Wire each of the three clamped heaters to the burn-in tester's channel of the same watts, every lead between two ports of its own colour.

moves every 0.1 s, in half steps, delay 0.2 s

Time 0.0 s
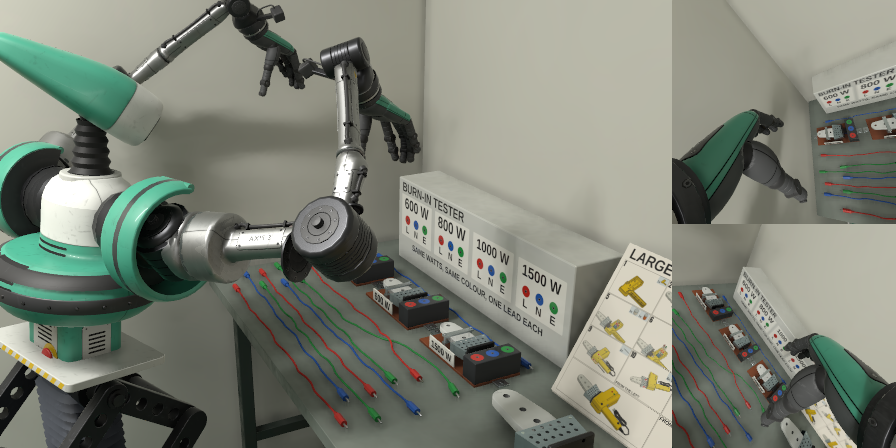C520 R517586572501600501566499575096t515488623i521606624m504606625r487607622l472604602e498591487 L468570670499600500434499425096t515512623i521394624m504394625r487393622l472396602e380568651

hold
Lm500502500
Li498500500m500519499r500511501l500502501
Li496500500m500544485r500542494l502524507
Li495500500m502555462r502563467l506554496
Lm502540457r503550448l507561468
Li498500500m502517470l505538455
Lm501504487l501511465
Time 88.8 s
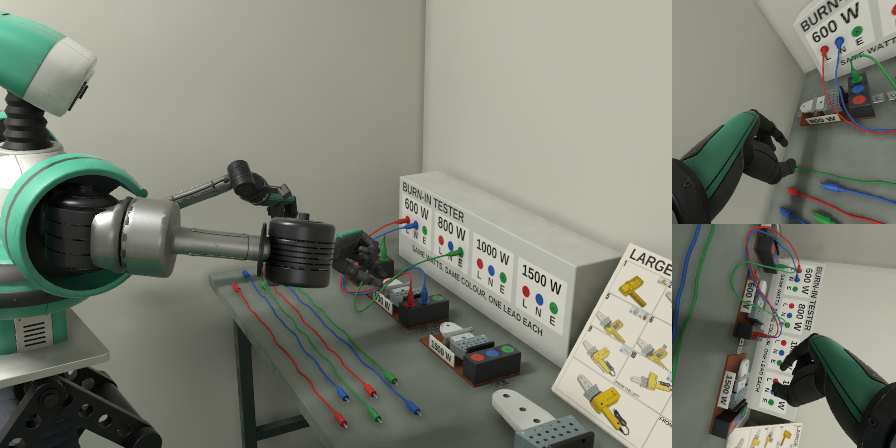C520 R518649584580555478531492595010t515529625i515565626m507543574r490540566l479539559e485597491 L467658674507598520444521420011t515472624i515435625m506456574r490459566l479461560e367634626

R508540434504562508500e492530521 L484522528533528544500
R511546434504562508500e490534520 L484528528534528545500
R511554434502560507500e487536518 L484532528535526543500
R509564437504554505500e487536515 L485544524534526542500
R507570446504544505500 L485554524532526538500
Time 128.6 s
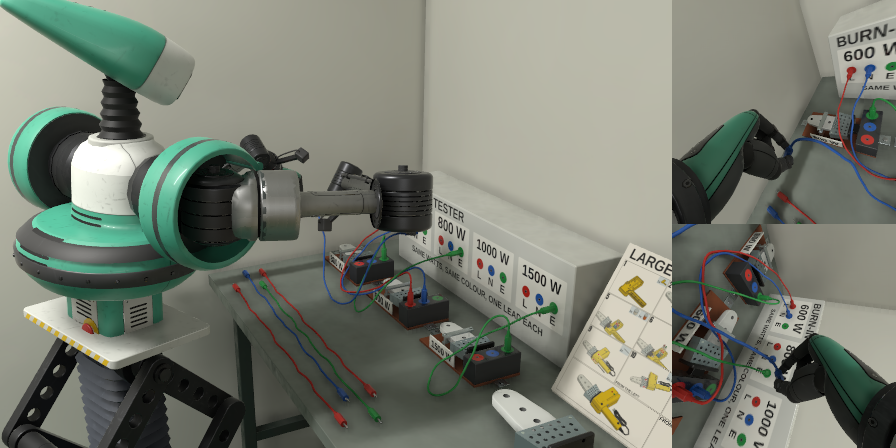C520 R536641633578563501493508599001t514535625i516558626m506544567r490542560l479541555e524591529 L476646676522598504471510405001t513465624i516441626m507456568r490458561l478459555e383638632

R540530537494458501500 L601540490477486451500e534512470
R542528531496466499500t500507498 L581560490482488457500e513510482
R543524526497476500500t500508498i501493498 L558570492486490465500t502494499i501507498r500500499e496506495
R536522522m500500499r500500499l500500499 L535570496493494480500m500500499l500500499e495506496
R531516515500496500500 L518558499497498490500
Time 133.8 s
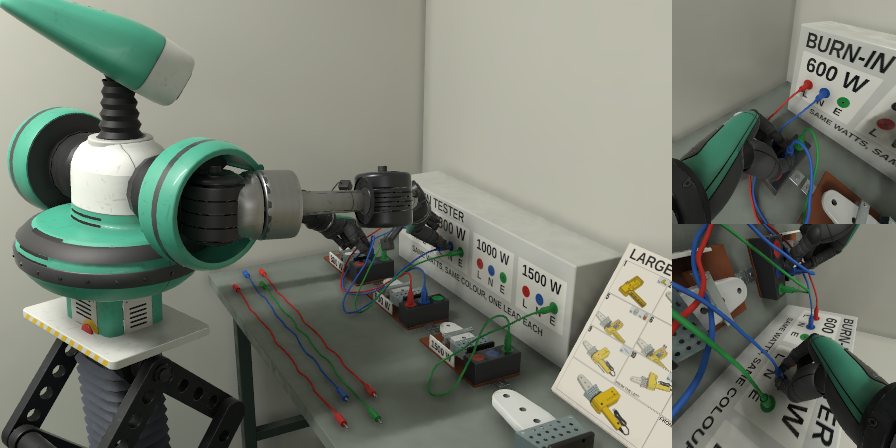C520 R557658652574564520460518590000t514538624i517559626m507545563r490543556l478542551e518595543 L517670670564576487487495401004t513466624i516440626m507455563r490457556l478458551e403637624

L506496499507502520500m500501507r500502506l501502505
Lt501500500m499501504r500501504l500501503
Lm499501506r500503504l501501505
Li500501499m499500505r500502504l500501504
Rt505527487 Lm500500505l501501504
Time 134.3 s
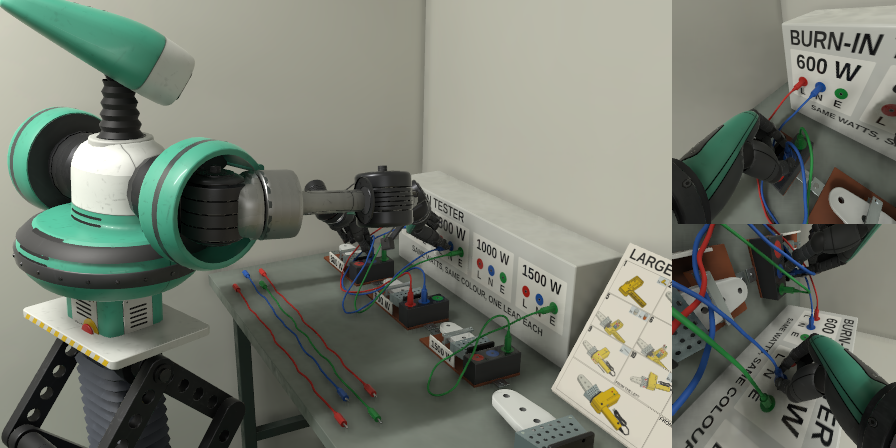C520 R557658652574564520460519589000t514538624i517559626m507545562r490543556l478542551e518595543 L517669670547588493486500401009t514470624i515436626m507456568r490458561l478460555e409632624

Lm500500502l500500502
Lm500500502r500499501
L503502500m500500501
hold
L503500500
hold
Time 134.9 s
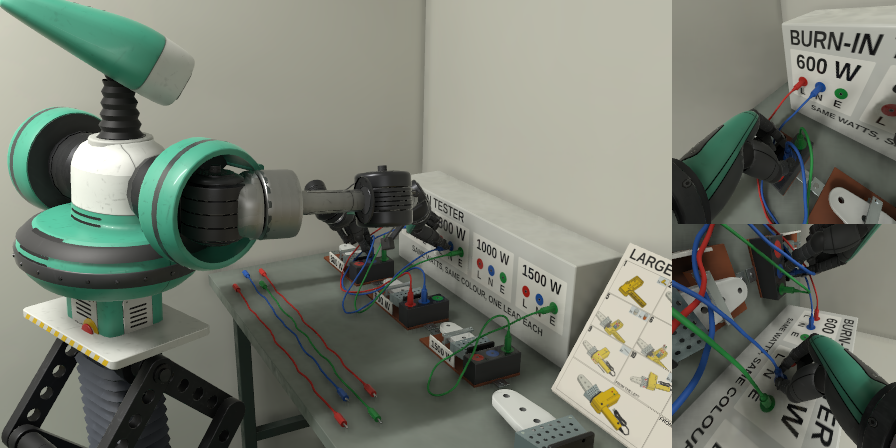C520 R557658652574564520460519589000t514538623i517559626m507545562r490543556l478542551e518595543 L517669670547588493486500401008t514470624i515437625m506457574r490460566l479461559e409632624

hold
R504500498506506502500t503514495i502484494 L502500501t501496500i501504500
R501500496510510503500t500501500i500499500e505500489 L503498502
R501502496510508503500t500499500i500501500 Lt500496500i500504500
R502500497504504501500t500498500i499501500 Lt500496500i500504500
R501500498t501498499i500501499 Lt500501500i500504500
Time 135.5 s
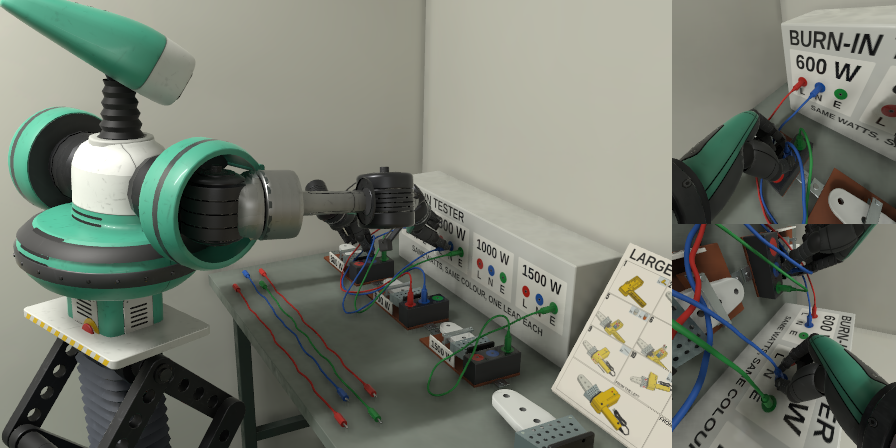C520 R557658652574564519462516591000t514538624i518560627m507545562r490543556l478542551e519595542 L518669670547588493486500401004t515467624i516440625m506457574r490459566l479461559e409632624

R500500500500500497500t501497500i500501499 L498500499t501487495i502513495m500500499r500500499l500500499
R496504499504496488500t501495501i499503499m500499504r500498503l501498502 L498506499t503472488i505526487m500500497r500500497l500500497
R490506497508492479500i498502499m500498507r500499503l501498503 L500512497503504500500t506461480i508534479l501500497
R484508498512488474500i498501499m500499508r500498506l501498505 L498516496504508501500i507533480m500500497r500500497
R486506499512488474500t500498500i499499499r500500504 L497522498504508501500i507533480m500500497r500500497l501499498
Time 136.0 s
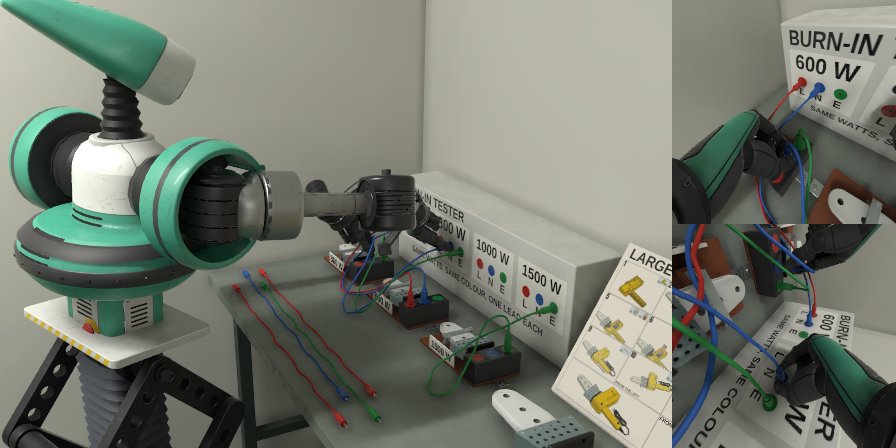C520 R557658651577560522463514592006t514533624i517564626m507544565r490542558l478540552e519596541 L518670670547588493486500401000t515465624i516444625m506456572r490459564l478461558e409632624

R490506500507492483500m500500505r500499503 L497528500503506500500i507534480m500500497l501499498
R499502502503498492500i500499500m500500502r500500502l500500502 L497532500502504501500m500500497r500500497l500500498
Rm500500502r500500502 L497530500t505464481m500500497l500500498
Rm500500502r500500502l500500502 Li507535479m500500497r499500497l500500498
Ri500499500r500500502
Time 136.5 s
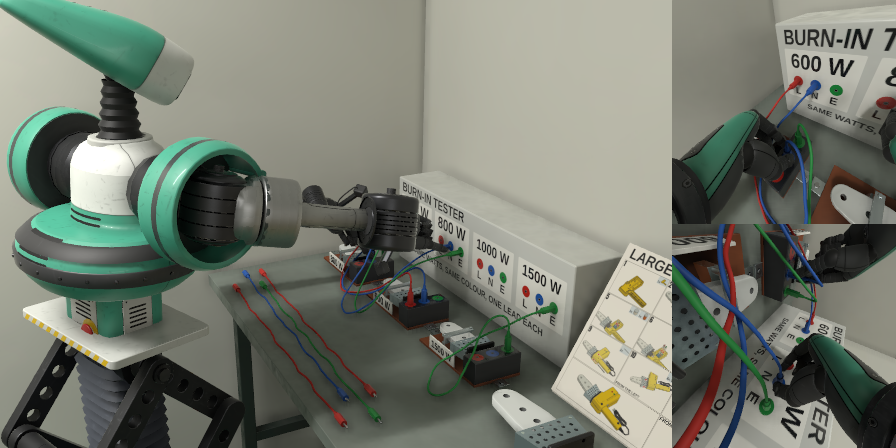C520 R555658651583546530460514591008t514530624i515564625m507543573r490541563l479539557e520603536 L518671670548588494480504402000t516463623i517443625m506456568r491460560l479460555e408633624

Rl501500502 Lm500500497r500499498l500499498
Rr500499501
Rr500499501
R503502502 Lm500499499r499499499l500499499
R505502504
hold
Lr500498499
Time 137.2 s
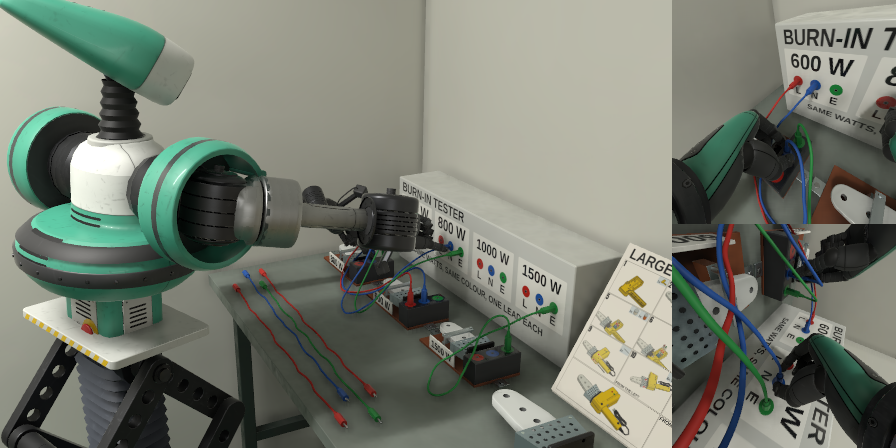C520 R555658651584546530460514591008t514530624i515563625m507543574r490540566l479539560e520603536 L518671670548588494480504402000t516463623i517443625m506455563r490458556l478458551e408633624

R502502501
hold
Rt500504500i500496500 L497522500
R503502502 L497524500
Rt500504500i500496500 L496526502
R503502502t500504500i500495500
Rt500499500
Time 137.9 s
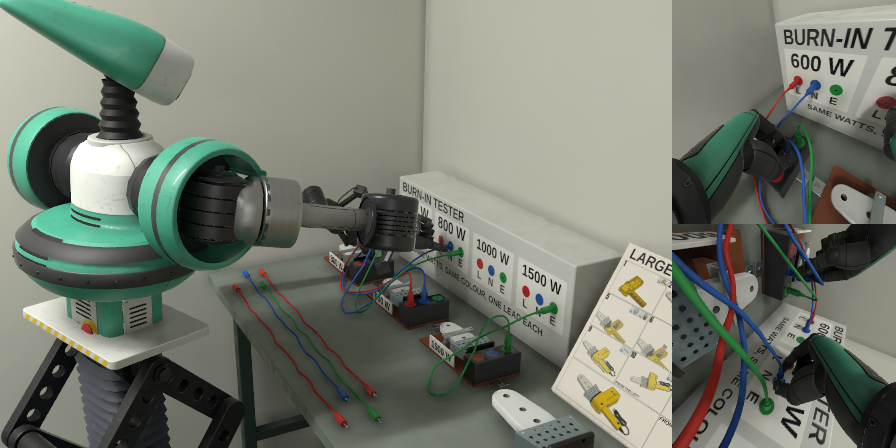C520 R555658651584546530460514591003t515533624i516560625m507543575r490540566l479539560e520603536 L518671670548587494480504402000t516463623i517443625m507455563r490457555l478458551e407633624

R503502502t501507498i501493498m499500499l500500499 L497526500
R506502502498500499500t503523491i504479490m500500497r500500497l500500498
R513500502496498499500t505536482i507468481l500500497
R518498503494496498500t505538480i507466479m500500497r500500497
R522498504492496497500i507466479m500500497r500500497l501501497
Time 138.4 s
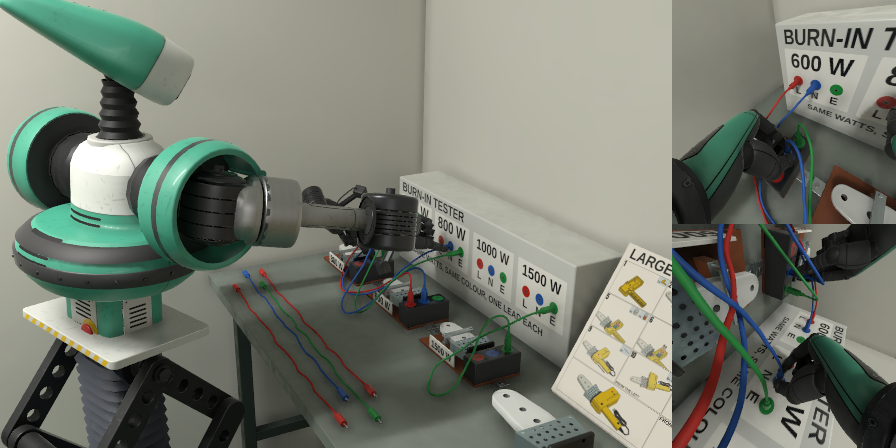C520 R556658651584546530460515590000t515535624i516557625m506543573r490540564l479539558e520603537 L518671670548587494480504402000t516463623i517443625m507455563r490457555l478458551e407633624

R526498504492498497500m500500497r500500497
R531498505494498498500m500500497r500500497l501501498
R531498505t504536481i507465479m500500497r500500497l500500498
hold
Rm500500497r500501497l500500498
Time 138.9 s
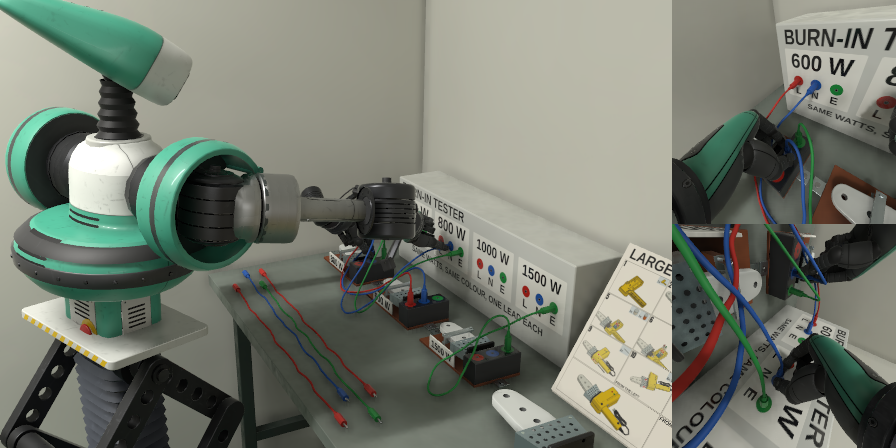C520 R556658652583547531456520588000t517537623i517557625m507544569r490540560l479540555e519599538 L518671670548587494480505402000t516463623i517442625m507455563r490457555l478458551e408633624

hold
Rt502536481m500500497l500501498
R530502500 L497520500496496505500t501481493i503519492
R533504499m500501498r499501499l500501499 L497508500492490504500t500499500i500501500
R533506499 L499502502492488504500t500501500i500499500
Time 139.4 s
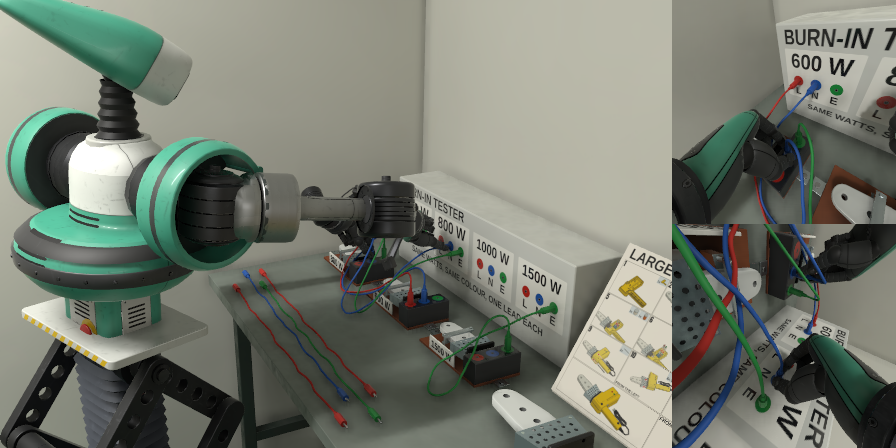C520 R557658652583547531456520587000t519537623i516557625m507544564r490541557l479541552e519599539 L518671670548587494480505402000t516463623i517442625m507455563r490457555l478458551e408633624

R532504501 L500502503495492504500t500502500
R527502500r500502500 Lt500502499i500499499
Lt499502500i499498500
R527504500 Lt499505500i499495500m500502503r500502504l500501503
Li499496500m500502505
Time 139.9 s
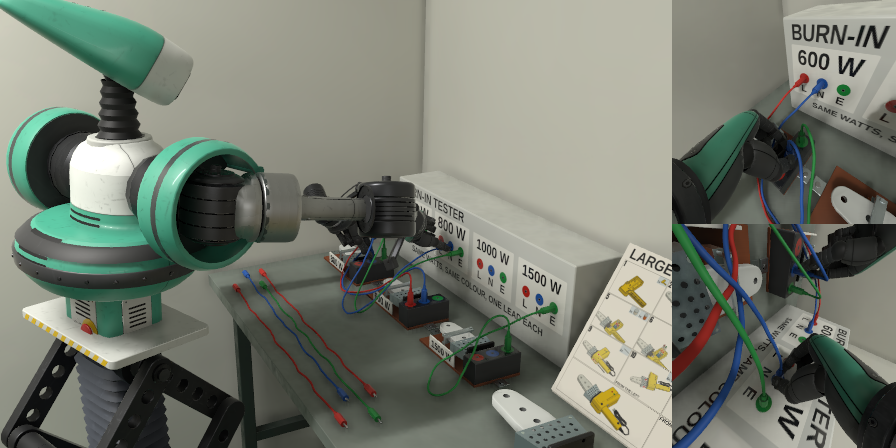C520 R558658652583547531456520587000t519537623i516557625m507545563r490543556l478541551e519599539 L517671670547588493486500401004t517466623i517439625m507455563r490457555l478458551e409633623

R530502497 Lt499503501i499498500m500501508r500502507l501502506
Lr500500504l500501503
Lm500500504r500500504l500500503
L504502501m500500502l500500502
R528502498 Lm500500502r500500502
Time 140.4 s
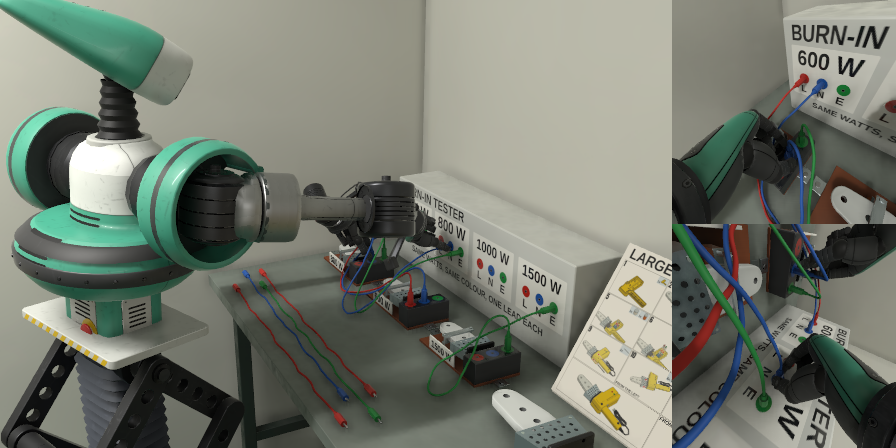C520 R558658652582547532455520587000t519537623i516557625m507545563r490543556l478541551e519599539 L517671670547588493486500401010t515471624i515435625m507457571r490459562l478460556e409633623

Lr500500502
Lm500499502l501500501
Lr500501501
hold
Ll500501501
L504504501
L506506502
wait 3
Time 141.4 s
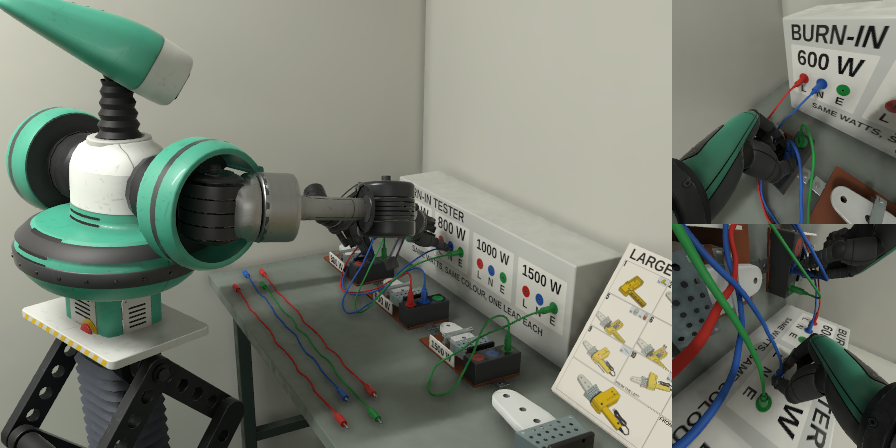C520 R558658652583547531455520587000t519537623i516557625m507545563r490543556l478541551e519599539 L517671670547588493486500401010t515471625i515435625m507456574r490460566l479461559e409633623

R516504495506508499500t500519493i504481492 L489490502
R507504490510510503500t500499500i500499500 L470476503e464510518
R507506490510508503500i499500500 L456460503502502507500
R503502490t500498500i497500499 L451448499506506512500
R483480485t500497500i499499499 L451440496512510521500t500501500
R459458475500506500500t500496500i499499499 L450438498517514527500
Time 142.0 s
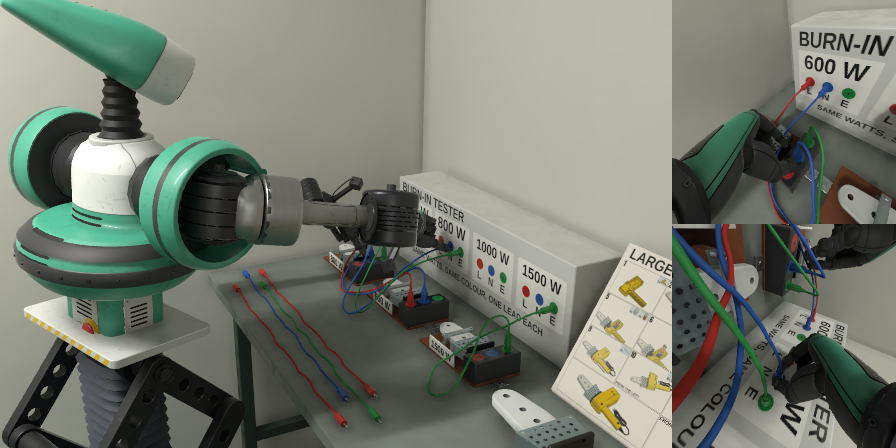C520 R558658652583546531459515590001t519536623i517561626m507545563r490543556l478541551e520602536 L512667671546589494486501401010t515471624i515435625m507456574r490460566l479461560e404634626

R436442466503522502500t498494501i498500499m500499504r500498503l500500502e516480472 L450440503519518531500
R429436458508538506500t497495501i499502500m500499507r500499503l500499503 L452450515518518530500
R449442448510546507500m500500505r500498506l501498506 L459472529514512522500
R478456439508546506500t498499500i500501500m500500503r500499504 L469494539508508516500
R508480441505530504500m500500502r500500504l500500503 L480510537504504508500
